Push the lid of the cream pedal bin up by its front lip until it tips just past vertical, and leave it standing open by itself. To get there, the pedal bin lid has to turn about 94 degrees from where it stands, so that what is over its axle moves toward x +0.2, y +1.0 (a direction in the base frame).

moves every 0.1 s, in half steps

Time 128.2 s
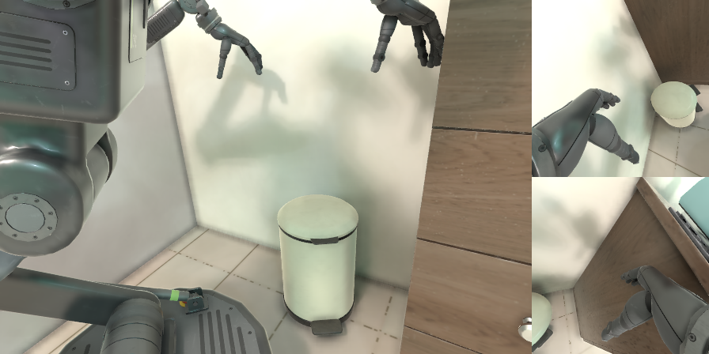C525 R567522419500600500597500524096t515488623i521606624m504606625r487607622l472604602e537477333 L477527491500600500403500476096t515512623i521394624m504394625r487393622l472396602e386514473

R498498498 L498498498
Lt507496501i500497499m500499500
Lt537474501i501491496m500491499r500496499
L500496498t558443487i503475486m500478495r499487495l497496497
Lt552417467i505469479m500461482r497472485l494491493
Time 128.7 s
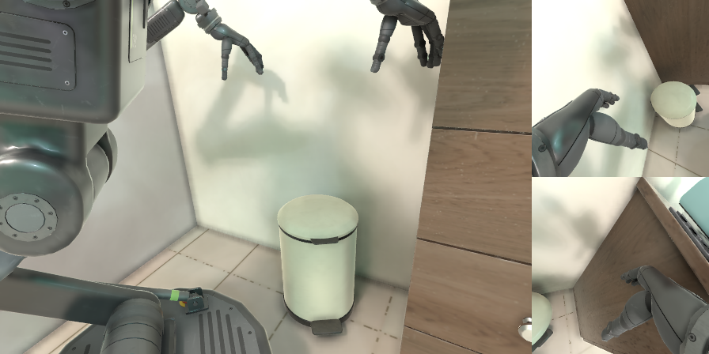C525 R567522419500600500597500524096t515488623i521606624m504606625r487607622l472604602e537477333 L477527491499600500403499476096t536500625i521390622m504389625r487391621l472396602e386514473

Lt513410453i505469475m500464479r495469480l490484486
Lt487436462m500480487l491484485
Li501494493m501490491r498488488l493487486
Lt487489494i500499498l497494493
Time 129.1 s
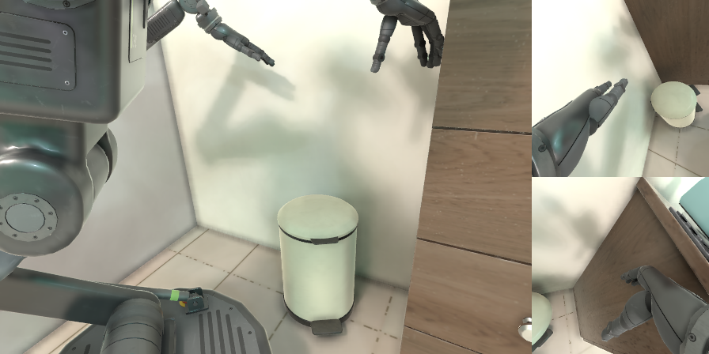C525 R567522419500600500597500524096t515488623i521606624m504606625r487607622l472604602e537477333 L477527491499600500403499476034t563402577i527356597m504350606r483358600l462381590e386514473

Lt494496499r500497497l498496495
L502508490500498500500t494497500l499498497
L505526480500496500500t496498500
L511548464500492500500t498498499l499498497
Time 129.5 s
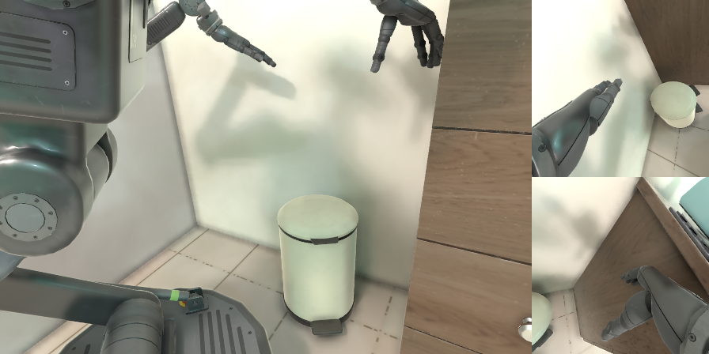C525 R567522419500600500597500524096t515488623i521606624m504606625r487607622l472604602e537477333 L478530489499600500403499475030t556397576i527356597m505347602r483355597l461379588e385515472

L516564451502490500500
L522572439502488500500l500498497
L526574433500486498500
L527574427500484498500
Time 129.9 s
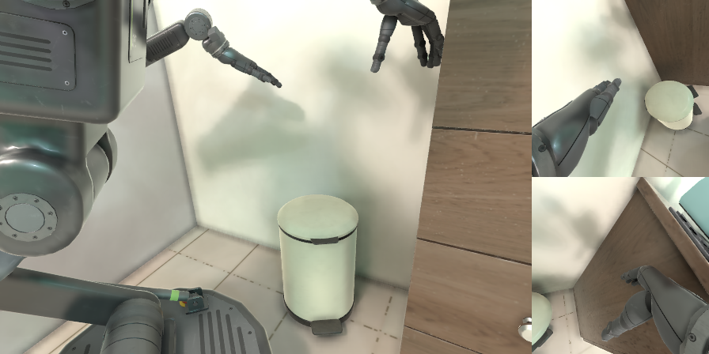C525 R567522419500600500597500524096t515488623i521606624m504606625r487607622l472604602e537477333 L482545477499600500406500466029t556396575i527356597m505347602r483355597l461380588e384519468

L529576425500484498500
L531574425500484500500
L529572425500482500500
L529572425500482500500
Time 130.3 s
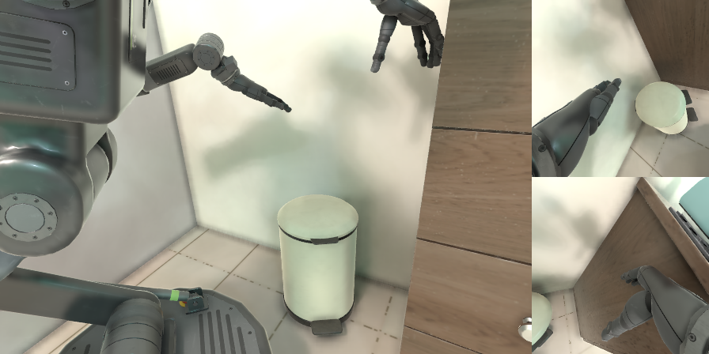C525 R567522419500600500597500524096t515488623i521606624m504606625r487607622l472604602e537477334 L488561462500600500411500455030t556396575i527356597m505347602r483355597l461380589e390528466

L531572423500482498500
L533572421502484500500
L533572421502484500500
L535572423500482500500
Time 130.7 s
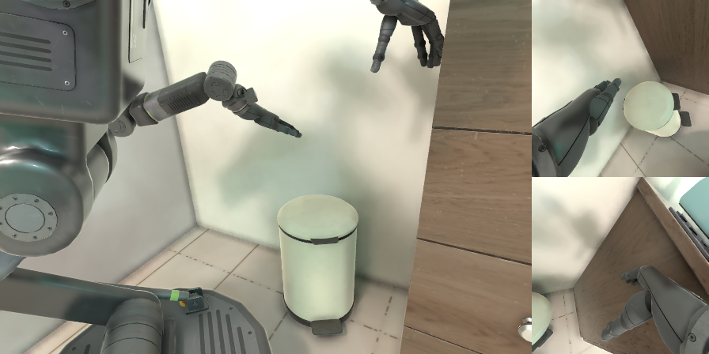C525 R567522419500600500597500524096t515488623i521606624m504606625r487607622l472604602e537477334 L495576446500600501417500444030t556396575i527356597m505347602r483355597l461380589e400545452

L535572423500482498500
L535570423500482498500
L533570425500482500500
L535570427500482500500e541528424
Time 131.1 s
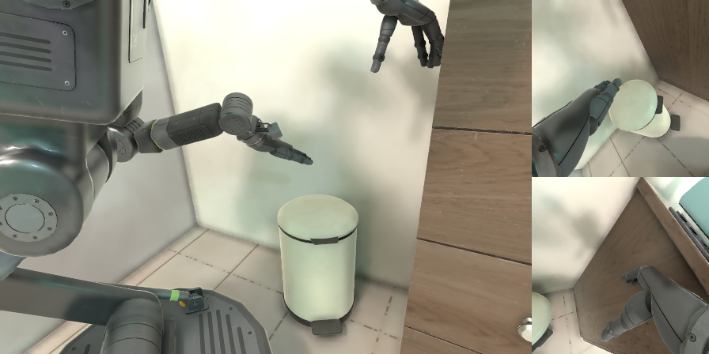C525 R567522419500600500597500524096t515488623i521606624m504606625r487607622l472604602e537477334 L503592431500600501426500433030t556396575i527356596m505347602r483355597l461380589e408555432

L535572425500482500500e552522458
L535572425500482500500e566518488
R500498498 L535574429502482500500e576516499
L535576431500482498500e582512497
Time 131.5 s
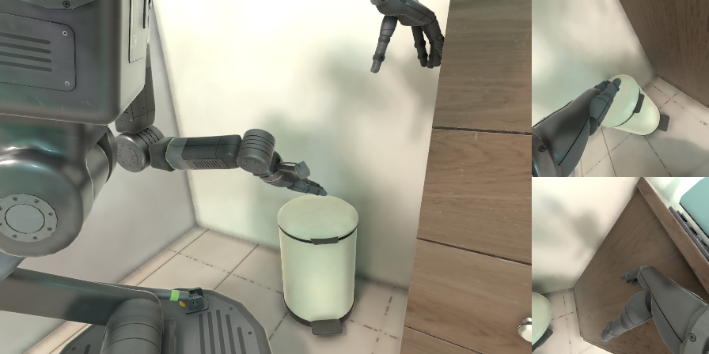C525 R567522419500600500597500524096t515488623i521606624m504606625r487607622l472604602e537477334 L510608415500600501435501424030t556396575i527356596m505347602r483355597l461380589e421559426

L535576433500482498500e583508485
L534578437500480500500e575506459
L534580439500480500500e568504435
L530584443498484500500e566498433
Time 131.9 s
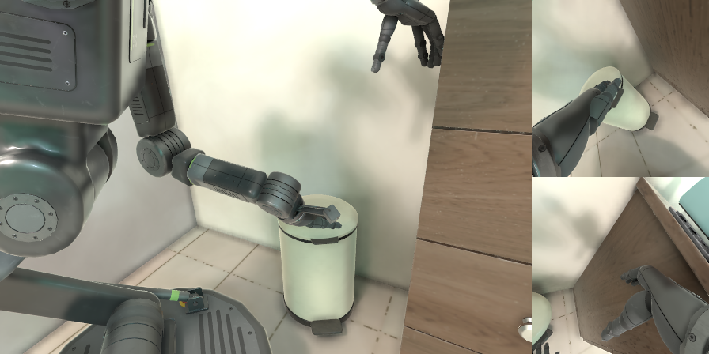C525 R567522419500600500597500524096t515488623i521606624m504606625r487607622l472604602e537477334 L518625402500600502446502416030t556396575i527356596m505347602r483355597l461380589e437560418

L528580451500486500500e576492455
L521574463500488500500e583486475
L515566477500490500500e575484483
L510554490500494500500e560482486
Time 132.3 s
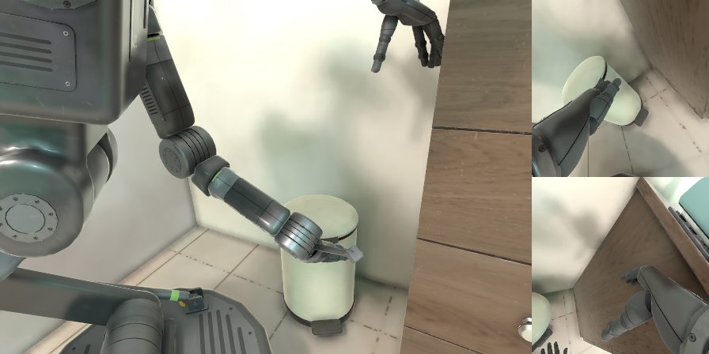C525 R567522419500600500597500524096t515488623i521606624m504606625r487607622l472604602e537477334 L522639394500600502453502412030t556396575i527356597m505347602r483355597l461380589e453558411

L504542496e544486488
L500524502500498500500e526490495
L498508500e510496500
Le502498502
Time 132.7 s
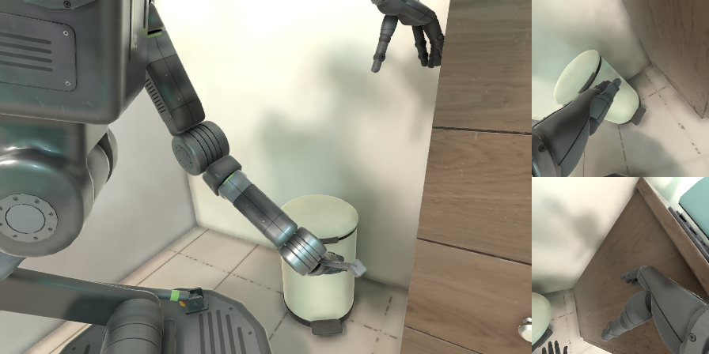C525 R567522419500600500597500524096t515488623i521606624m504606625r487607622l472604602e537477334 L523647393500600502456502410030t556396575i527356596m505347602r483355597l461380589e459556409

hold
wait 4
L498496500
hold
hold
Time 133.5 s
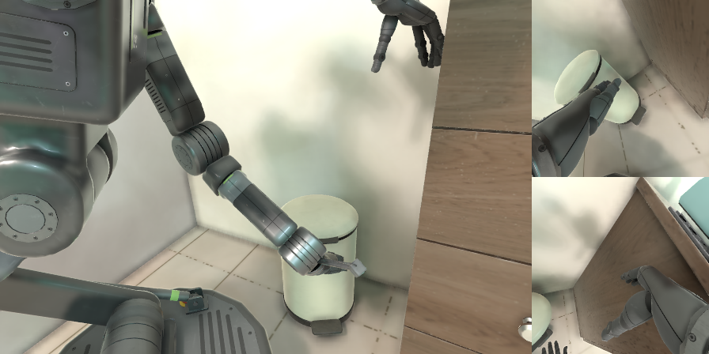C525 R567522419500600500597500524096t515488623i521606624m504606625r487607622l472604602e537477334 L523647393500600502456502410030t556396575i527356596m505347602r483355597l461380589e459556410

hold
L500500512e505498514
L501500526e507498530
L501498534e507498538
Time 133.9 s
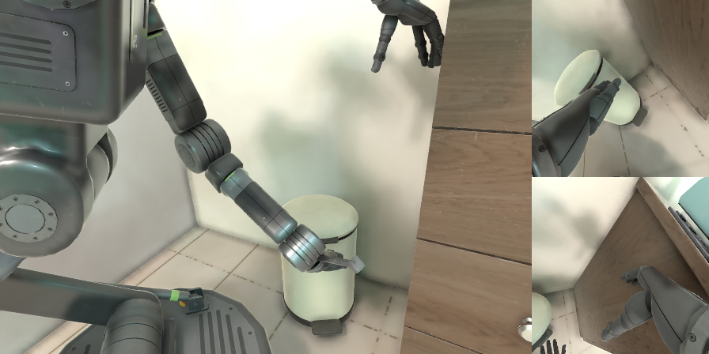C525 R567522419500600500597500524096t515488623i521606624m504606625r487607622l472604602e537477334 L524647397501600502455502410030t556396575i527356596m505347602r483355597l461380589e459556412

L499498530e507498538
L499492528e501498536
L499486524
L499478516
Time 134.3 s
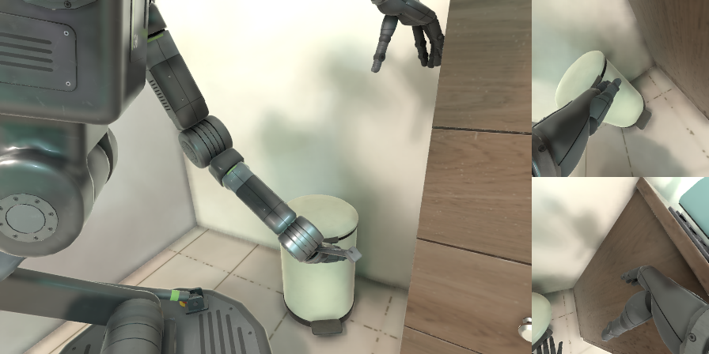C525 R567522419500600500597500524096t515488623i521606624m504606625r487607622l472604602e537477334 L523645402501600501455501411030t556396575i527356596m505347602r484357600l461380589e459556420

L498472510
L500464508r498499498
L500458508m499499499r498497496
L498452510m499499499r497498497
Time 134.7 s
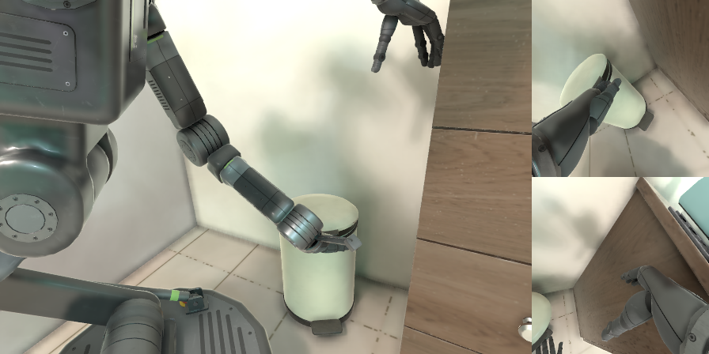C525 R567522419500600500597500524096t515488623i521606624m504606625r487607622l472604602e537477334 L523638402501600501455502411030t556396575i527356596m505347602r484359601l461380589e457556424

L498444512r497495495
L499432516500500500500r497495494
L499422522r497495493e492494546
L499412530500500500500r497497496e488494548
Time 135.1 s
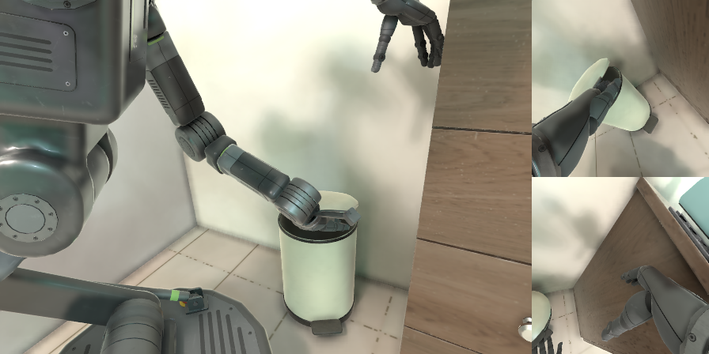C525 R567522419500600500597500524096t515488623i521606624m504606625r487607622l472604602e537477334 L523624405501600501455502411030t556396575i527356596m504347602r483356598l461380589e455556431

L500406540r497496495e486492549
L498402550r497497497
L498404558r498498497
L498410564
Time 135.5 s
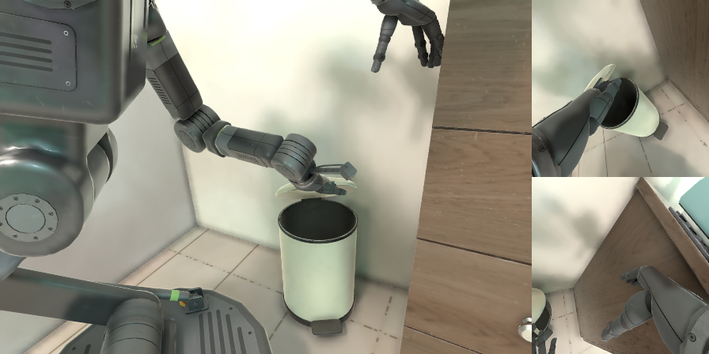C525 R567522419500600500597500524096t515488623i521606624m504606625r487607622l472604602e537477334 L523604416501600501455501411030t556396575i527356596m504347602r481354596l461380589e452554442

L499416570
L497422578r500499499e492470566
L497428582r500499499e491466568
L497434588r500499499e487464569
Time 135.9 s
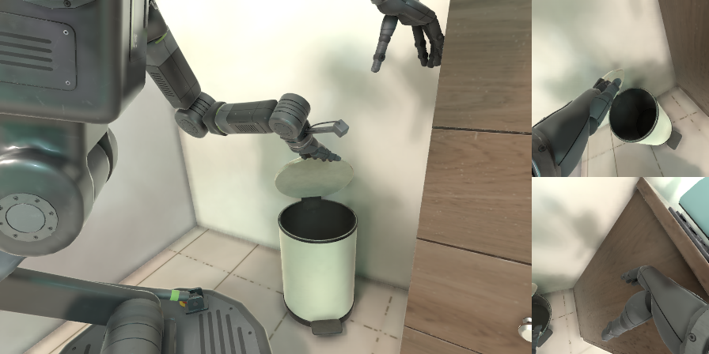C525 R567522419500600500597500524096t515488623i521606624m504606625r487607622l472604602e537477334 L523589432501600501455501411030t556396575i527356596m504347602r481354596l461380589e449548456

L495444592r501500499e480462565
L498454594r501500500e476460563
R498496498 L497462592
L497472584r500499500
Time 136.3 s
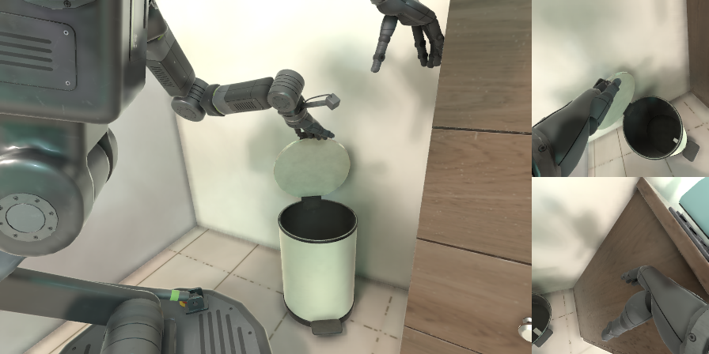C525 R567522419500600500597500524096t515488623i521606624m504606625r487607622l472604602e537477334 L522580452501600501455501411030t556396575i527356596m504347602r482355597l461380588e444540469

L497480574
L496488562
L498490554r500501500
L498494544r500502501
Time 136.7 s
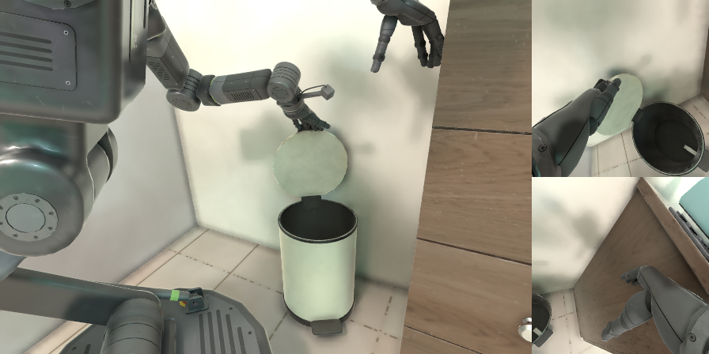C525 R567522419500600500597500524096t515488623i521606624m504606625r487607622l472604602e537477333 L522578465500600501455501411030t556396575i527356596m504347602r482355598l461379588e439534476

L497496538r500500499e489478520
L497498530r500499499
L499498524r499500500
L501498514r499499499
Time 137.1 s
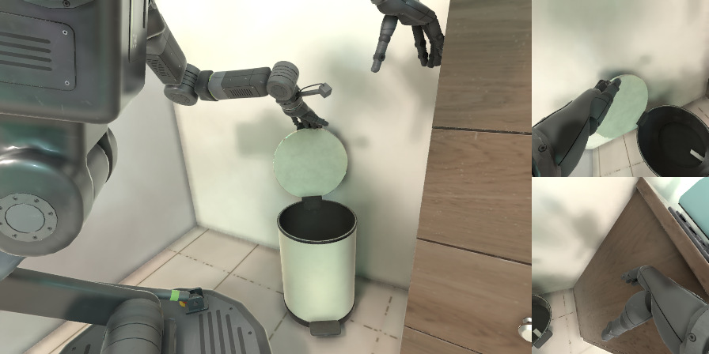C525 R567522419500600500597500524096t515488623i521606624m504606625r487607622l472604602e537477333 L522578470501600502455502411029t556396575i527356596m505348604r483358600l461379588e437531479

Lr499498498l499498497
hold
Lm498497497r498497497
L498498502m498497496r497495495
L493498482m498496496r497495494
L488494458r497494494
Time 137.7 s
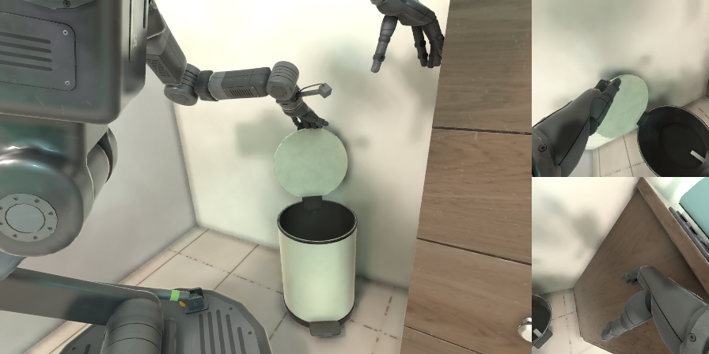C525 R567522419500600500597500524096t515488623i521606624m504606625r487607622l472604602e537477334 L522578469501600502455502411030t556396575i527356596m505347602r484356599l461380588e437531479

L483488431m498498497r497497496
L479482415m499500499
L481478413m500500499r501501502
L483476427m501498498r501502502
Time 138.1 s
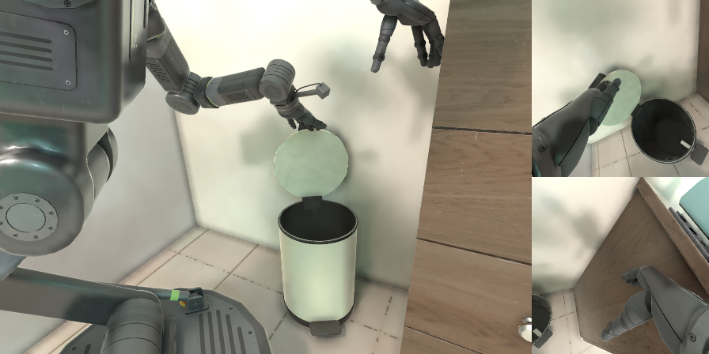C525 R567522419500600500597500524096t515488623i521606624m504606625r487607622l472604602e537477334 L518575454501600502455502411030t556396575i527356596m503347603r481353595l461380588e440537473

L488478444m501499498e521514483
L491482462m501498498
L495488480
Lm500501501
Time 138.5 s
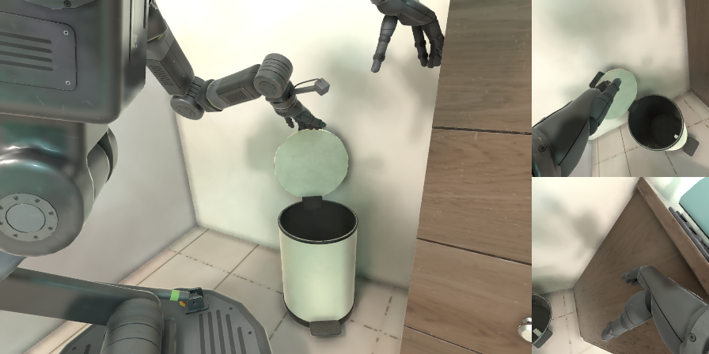C525 R567522419500600500597500524096t515488623i521606624m504606625r487607622l472604602e537477334 L516572446501600502455502411031t556396575i527356596m504345601r482355597l461380588e443539470

Lm500501501
L500498498
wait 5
L498498496
hold
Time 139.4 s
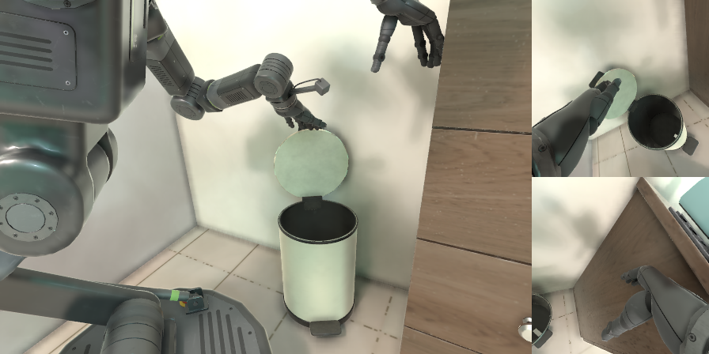C525 R567522419500600500597500524096t515488623i521606624m504606625r487607622l472604602e537477334 L516572445501600501455501411030t556396575i527356596m504346602r482355597l461380588e444539470

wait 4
L500496500
hold
hold
hold
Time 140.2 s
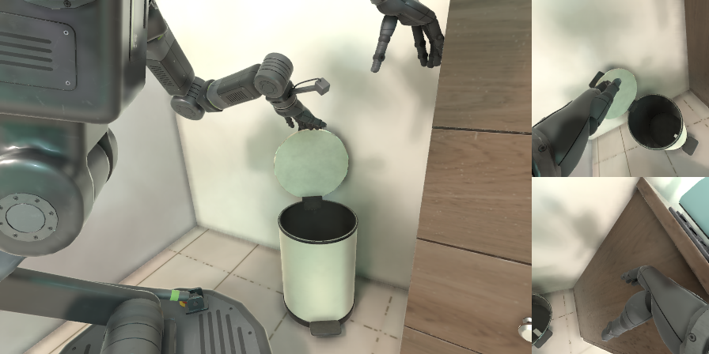C525 R567522419500600500597500524096t515488623i521606624m504606625r487607622l472604602e537477334 L516572445501600501455501411030t556396575i527356596m504346602r482355597l461380588e444539470

hold
hold
hold
hold
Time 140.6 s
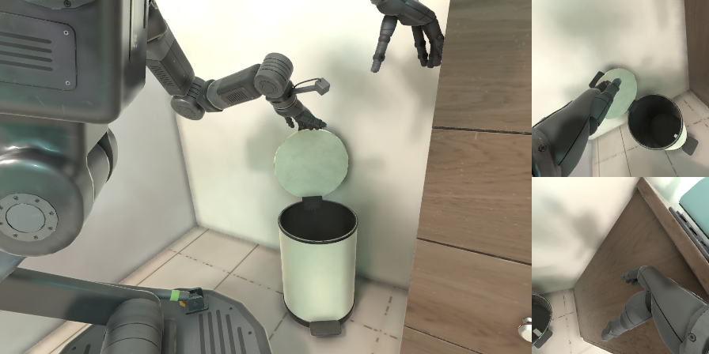C525 R567522419500600500597500524096t515488623i521606624m504606625r487607622l472604602e537477334 L516572445501600501455501411030t556396575i527356596m504346602r482355597l461380588e444539470

done
